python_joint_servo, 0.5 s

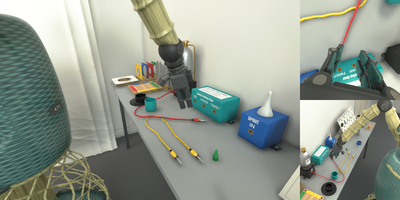R joints 148 -13 31 112 -17 -14 56, 656 157 97, 27 22 -94, 12 96 26, 44. Torso joints 493. Camera 540 -441 365, -6 92 -39, 100 3 -7
arm.servo_j([2.580, -0.221, 0.538, 1.961, -0.299, -0.245, 0.980])
arm.gripper.move(0.044)
torso.move(0.493)

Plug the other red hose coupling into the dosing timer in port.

arm.servo_j([2.592, -0.242, 0.469, 2.009, -0.249, -0.182, 1.009])
